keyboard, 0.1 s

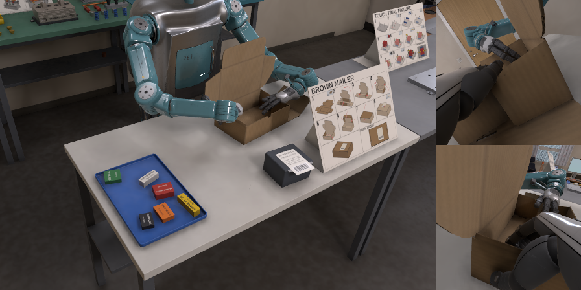R 79 858 1303, -28 84 46, 74 -12 67, 31, tips 15 23 124, 21 70 125, 4 70 125. L 270 901 1426, -45 88 -16, 55 41 73, 28, tips 50 -106 74, 27 -143 97, 4 -153 102. Base. Camera 905, 4 60 80, 100 -6 0

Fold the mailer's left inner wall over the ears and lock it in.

R> a2 f3 w1 i1 j2 x16 thumb 1 8 -2 index -1 -5 -2 middle 0 -3 -1 L> r2 s1
